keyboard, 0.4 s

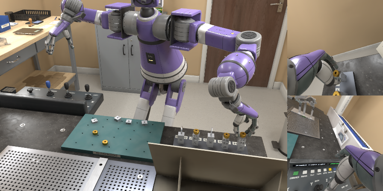R -409 423 1242, 0 100 0, -73 0 -68, 96, tips 15 -12 123, 21 106 124, 4 106 125, -13 107 122. L 357 593 777, 0 100 -1, -98 0 -22, 28, tips 15 -25 124, 23 -68 125, 6 -68 125, -10 -41 66. Camera 695, -1 48 87, 100 1 0

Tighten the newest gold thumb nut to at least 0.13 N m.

L> a1 q28
